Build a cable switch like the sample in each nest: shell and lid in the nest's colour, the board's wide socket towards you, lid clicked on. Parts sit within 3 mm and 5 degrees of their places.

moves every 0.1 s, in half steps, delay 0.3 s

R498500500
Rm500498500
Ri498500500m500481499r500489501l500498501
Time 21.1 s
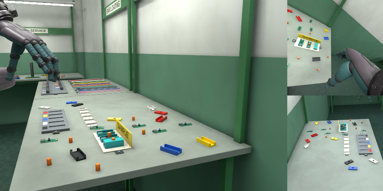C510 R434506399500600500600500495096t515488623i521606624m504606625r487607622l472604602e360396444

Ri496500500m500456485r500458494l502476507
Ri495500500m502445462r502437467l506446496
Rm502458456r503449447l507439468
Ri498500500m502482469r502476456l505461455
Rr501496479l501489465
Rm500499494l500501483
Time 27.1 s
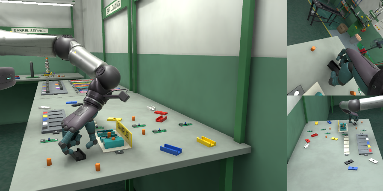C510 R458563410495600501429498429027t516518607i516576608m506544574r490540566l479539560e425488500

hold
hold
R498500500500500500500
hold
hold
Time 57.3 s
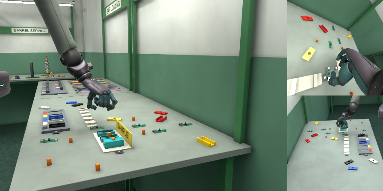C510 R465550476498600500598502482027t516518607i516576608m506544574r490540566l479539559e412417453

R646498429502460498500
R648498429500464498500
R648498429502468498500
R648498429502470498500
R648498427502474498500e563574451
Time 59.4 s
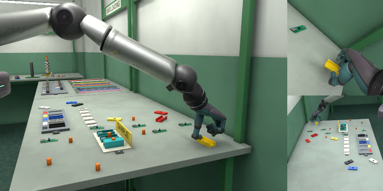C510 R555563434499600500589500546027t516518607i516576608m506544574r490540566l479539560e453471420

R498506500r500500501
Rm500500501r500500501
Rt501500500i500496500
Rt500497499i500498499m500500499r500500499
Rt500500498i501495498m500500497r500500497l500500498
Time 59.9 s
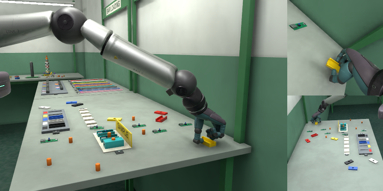C510 R555566434500600500589500546014t517527607i517569608m506544575r490540566l479539560e453474419

R498494498t500505497i501494497l500500497
R496474498500502498500m500500497r500500497
R494446500502506496500t500507498i501493498m500500497r500500497l501500497
R476414509504516492500m500500497r500500497
R454396521504526490500i501492498m500500497r500500497l501501498
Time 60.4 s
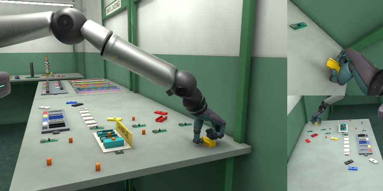C510 R555566434499600500589500546013t517526606i518566607m506544572r490540564l479539558e453474420

R421410538506532488500m500500497r500500497l500500498
R393438554508536488500
R369470565510538490500t501507498m500500497r500501497l500500498
R355486569510540492500e448406483
R348492571510540494500m500500497e456428479
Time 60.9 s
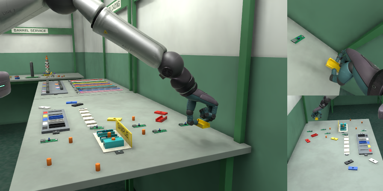C510 R549550437506600503594494533013t517527606i517566608m506544568r490540560l479540554e447450422

R346494573510540494500t500507497m500501498r499501499l500501499
R348496575510540496500
R350496577510540498500
R352498575510540500500r500501499l500501499
R352498575510540502500e471480561
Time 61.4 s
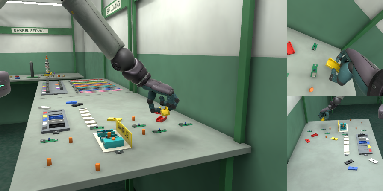C510 R519545453515599508599485503013t518527607i517566608m506544564r490541557l479540552e436429419

R352500575510540504500
R352500575510540506500
R352502575510540508500
R352504577508540512500
R354504577508540514500
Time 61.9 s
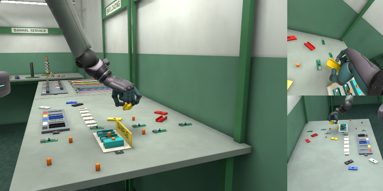C510 R486544471519598511595485472013t517527607i517566608m506545563r490542556l478541551e429422430

R354506577506540516500
R354506577504540516500
R354508579504542518500
R354508581502542520500
R354510581502542522500
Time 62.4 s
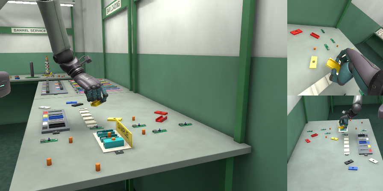C510 R457544486515598512584493446013t517527607i517566608m506545563r490542556l478541551e424423445

R354512581500542522500
R356516579500542522500
R371536569498540522500
R393562558498536520500
R429576537498528516500
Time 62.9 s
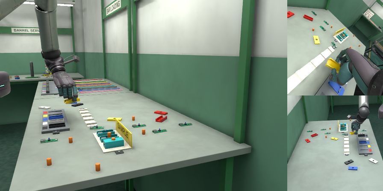C510 R422546505504599510561505421013t517527607i517566608m506545563r490542556l478541551e420431462

R464574519498518510500
R488550504
R498526500502504502500
R500506498
hold
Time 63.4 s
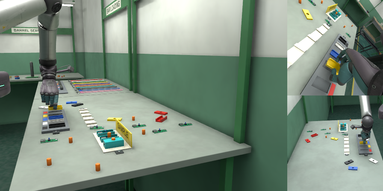C510 R401557517494600508539510408013t517527607i517566608m506545563r490542556l478541551e418447477

hold
hold
hold
hold
hold
Ri502492496m500500499r500501500
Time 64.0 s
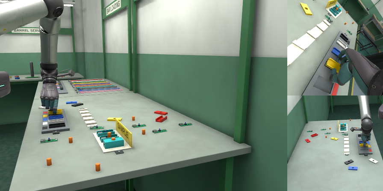C510 R400561517493599509536511407013t517527607i517566608m506545563r490542556l478541551e419449477

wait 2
R498504498498500500500
R498510498
R498510498
R498506498
R500504498
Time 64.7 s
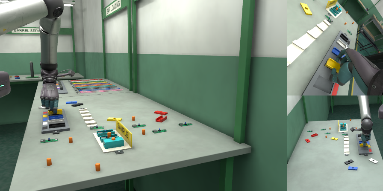C510 R400562517493599508536510407013t517527607i518566608m506545562r490543556l478541551e419449478

R502502498502498498500
R500502498502498494500
R498502496504500492500
R498502496502500492500
R498502494498500494500
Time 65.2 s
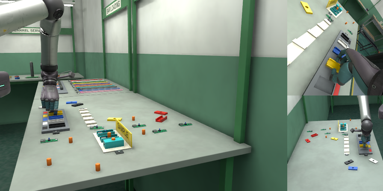C510 R401563517493599508537510408013t517527607i518566608m506545562r490543556l478541551e419451478

R498504498488500492500
R496506500482500492500
R498504500484500494500
R498502498
hold
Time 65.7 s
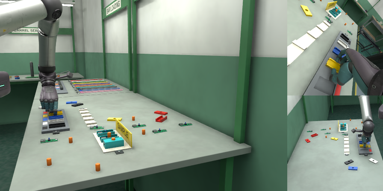C510 R401564517499600505537505407013t518527607i518566608m506545562r490543556l478541551e416451480

hold
R500500498t500503499i500496498
R500498498t499500500i500499500
R500496498t500498500i500502500
R500490498t500495501i500504500
R502472498500498500500t499491500i499510499m500499503r500499502l500499501
R514456496500496500500t499492500m500499507r500498504l501497503
R550450491500490500500t499496499i499505500m500498507r500499503l501498505
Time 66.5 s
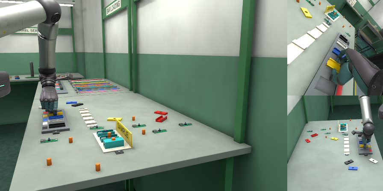C510 R401565517501600500538500407014t518526607i518567608m506545562r490543556l478541551e414453483

R594458484500484500500m500499507r500499506
R628474479500478500500m500500505r500499505
R647488477500476500500m500501504r500499505l500500502
R653496477500476500500r500500502l500500502
R655498477500476498500r500500502
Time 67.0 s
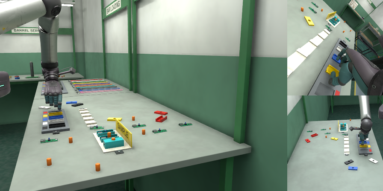C510 R406558516501600500541500409026t517518606i517576607m506543569r490541560l479539555e417447478

R655498477500476498500l500500502
R655498477500474498500
R655498477500474500500e535506459
R653498475500476500500e533510461
R653498475502476500500
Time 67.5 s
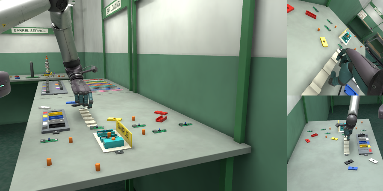C510 R442556511500600500558500419026t516518606i517576608m506544574r490540566l478539558e427445466

R653498475502476498500
R655498477500474498500
R655498477500474498500
R655498477500476498500
R651500477502476500500
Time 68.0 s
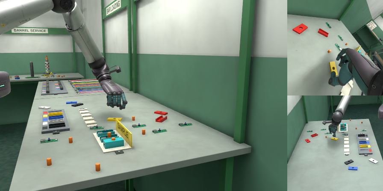C510 R473556507500600500571500430026t516518606i517576608m506544574r490540566l478539559e436448457

R642508479502476500500
R626518481502478498500
R586532486500486498500
R544538493500492498500
R512530500
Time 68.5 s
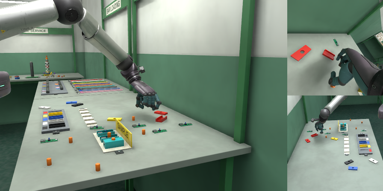C510 R511556501499600500585501447026t516518606i517576608m506544574r490540566l478539559e443459450

R500514502502498498500
hold
hold
hold
hold
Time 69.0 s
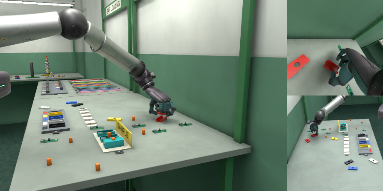C510 R523562499499600499588500453026t516518606i517576608m506544574r490540566l478539559e445470451

hold
R496498498
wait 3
R498510498t501511500i501489500
R498520498t500502500i500498500
R498522498t500502500i500497500
R498512500t500502500i500499499
R498504498t500500499i501494499m500500499r500500499
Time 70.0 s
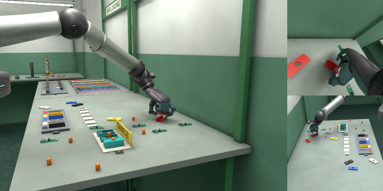C510 R523563500500600500588500453023t517520606i517573608m506544574r490540566l478539559e445470450

Rt500501500i500496500m500500501r499500500
Rt500503500i500496501
R498498498m500500501
Rt501504500
R498494500t500501500i500498499m500500499r501500500
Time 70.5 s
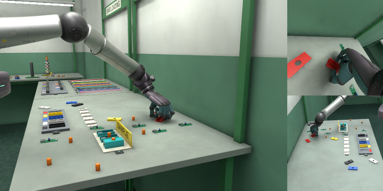C510 R523566500500600500588500453017t517524606i517567607m506544574r490540566l478539559e445472451

R496474500500502500500t500503498i501495497m500500497r501501498l501501498
R486448502500504500500t500506497i501492496r500500497
R452430509502510500500m500500497r500500497l501501497
R410430520504516500500t501507498i502491497m500500497r500500497e478410502
R369450529504522502500m500500497r500500497l500500498
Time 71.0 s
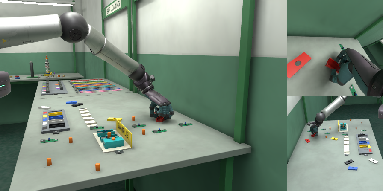C510 R523566500500600500588500453014t517526607i517566608m506544574r490540566l478539559e445472451

R347474535504524502500m500500497r500500497l500500498
R335492537504526502500
R331498538504524502500t500507497m500500497r500500497l500501498
R331498538504524502500
R331500538504524502500t500506497i501492496m500500497r500501497l500501498
